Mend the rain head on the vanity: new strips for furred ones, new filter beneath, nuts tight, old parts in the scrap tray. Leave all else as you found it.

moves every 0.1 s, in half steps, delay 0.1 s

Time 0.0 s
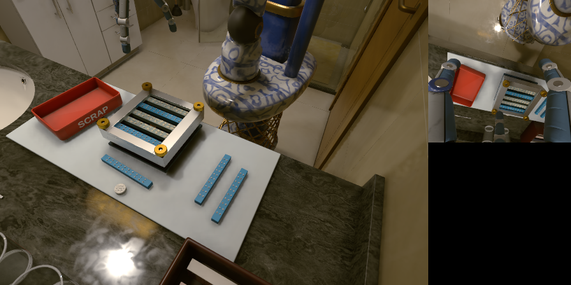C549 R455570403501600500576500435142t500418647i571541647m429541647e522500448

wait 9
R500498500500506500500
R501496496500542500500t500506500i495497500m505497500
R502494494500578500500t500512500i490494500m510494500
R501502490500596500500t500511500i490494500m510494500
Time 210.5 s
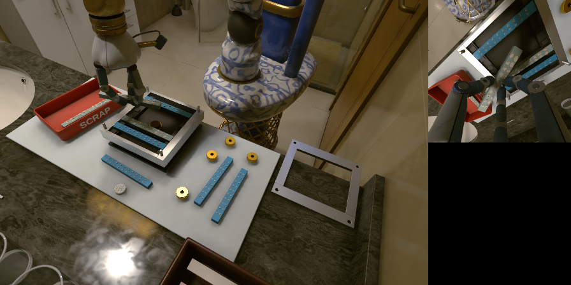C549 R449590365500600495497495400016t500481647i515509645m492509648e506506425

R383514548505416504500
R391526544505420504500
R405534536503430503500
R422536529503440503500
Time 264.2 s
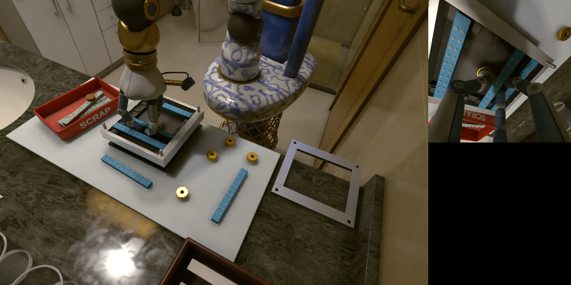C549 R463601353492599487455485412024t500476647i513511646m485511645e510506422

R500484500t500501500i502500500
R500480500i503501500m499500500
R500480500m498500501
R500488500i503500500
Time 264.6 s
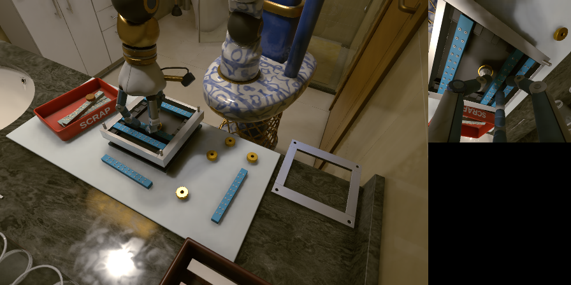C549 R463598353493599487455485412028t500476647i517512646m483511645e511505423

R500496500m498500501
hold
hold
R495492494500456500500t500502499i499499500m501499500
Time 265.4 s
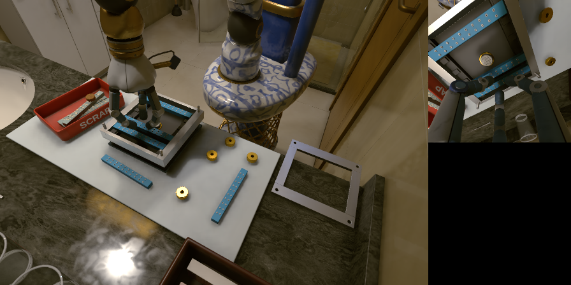C549 R461594349502599486514485402025t500479646i518511645m483510646e506507422

R485502468499390502500
R481502471500390500500
R484502470500390500500m499500500
R485502468499390502500
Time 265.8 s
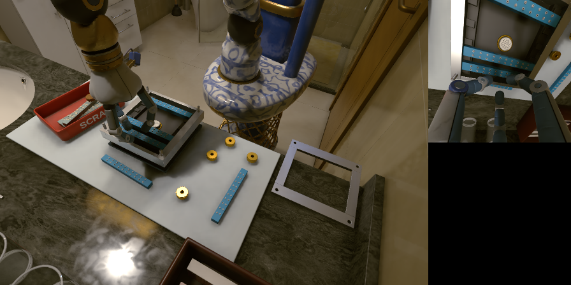C549 R458595343512599492581486443028t500478647i520511647m481511647e497513414

R485502468499390502500
R484504470499390502500
R486506471499390502500
R488510471499390502500
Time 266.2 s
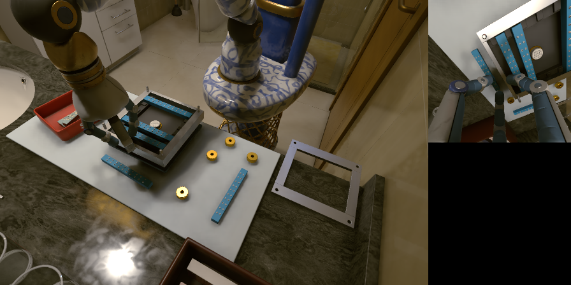C549 R454596336513599504595486530029t500478647i520511647m481511647e486525403

R489516474499394502500
R491530481500410500500
R495540488500432500500
R499544496498462501500
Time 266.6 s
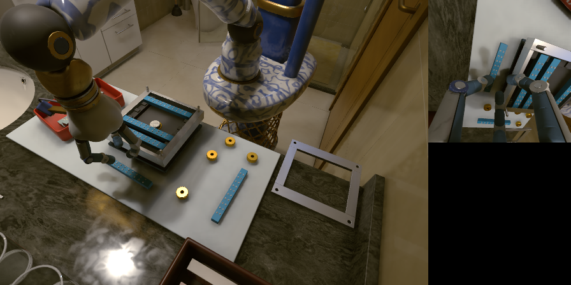C549 R452600332509599511561486578029t500478647i520511647m481511647e483531398

R500540500
R500522500
R500508500
hold
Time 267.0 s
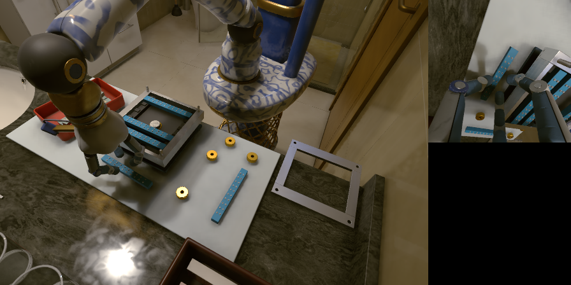C549 R452607331507599511552487585029t500478647i520511647m481511647e482533398

hold
R502500499
R504504499
R502512499
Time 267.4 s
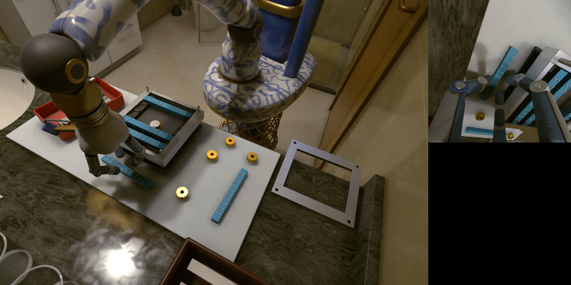C549 R453607331507599511552487584029t500478647i520511647m481511647e482533398

R501520498
R500524500
R500522500
R498514499498498501500
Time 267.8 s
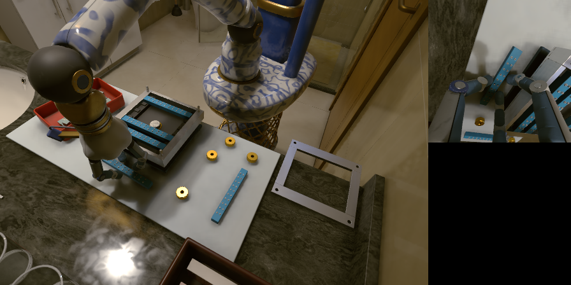C549 R453612331507599511552487584029t500478647i520511647m481511647e482534397

R497506495493498504500
R497500495489500507500
R497500495489502507500
R497500495490500505500
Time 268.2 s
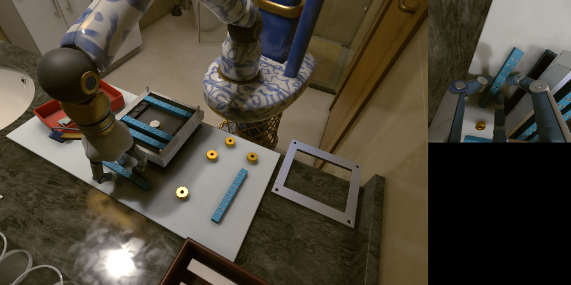C549 R452613330503600505552494585029t500478647i520511647m481511647e482531399

R497500495490500505500
hold
R500500500498500501500
hold
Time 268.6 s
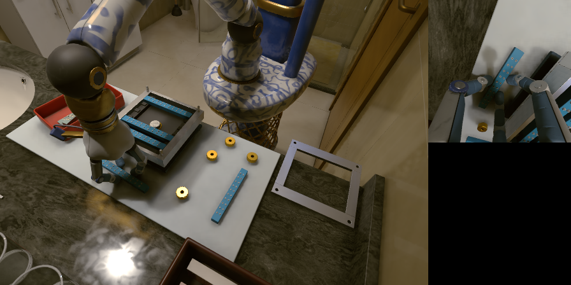C549 R452613329500600500552500585029t500478647i520511647m481511647e483529401

hold
Rt500503500i497499500m503499500
Rt500506500i495498500m505497500
hold
Rt500500499i495497500m501499500
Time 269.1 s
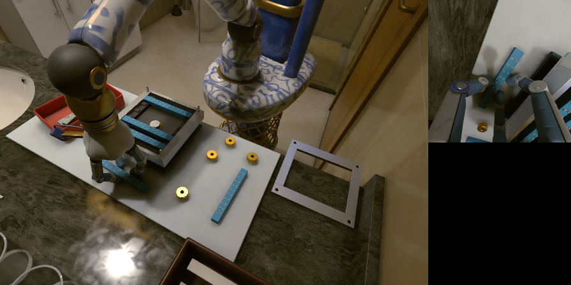C549 R452613329500600500552500585025t500480647i518510647m482510647e483529401

Rt500500499i495496499
Ri495496499
Rt500504499i498498499m504497498
Rt500507497i496497497m508495496
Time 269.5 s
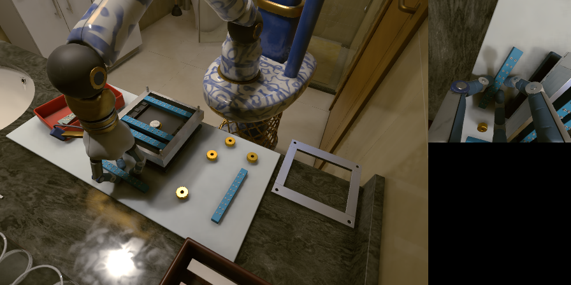C549 R452613329500600500552500585021t500479647i513508647m483510647e483529401

Rm507496497
Rm504496498
Rt500505498i496496498m504496498
hold
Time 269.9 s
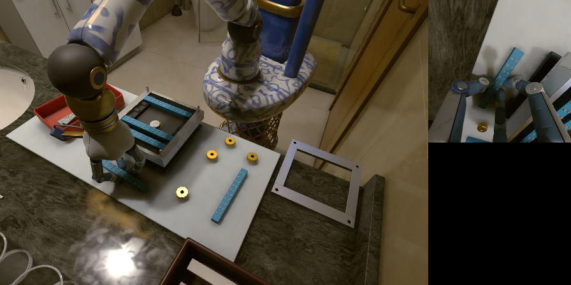C549 R452613329500600500552500585017t500481646i512509646m487509646e483529401

hold
R500496500
R500492500
R500484500
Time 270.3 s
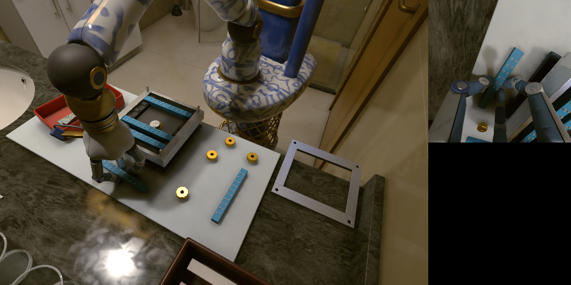C549 R452613329500600500552500585017t500480647i511509646m488509645e483529401

R500476500
R500460500
R500444500
R499424502500506500500
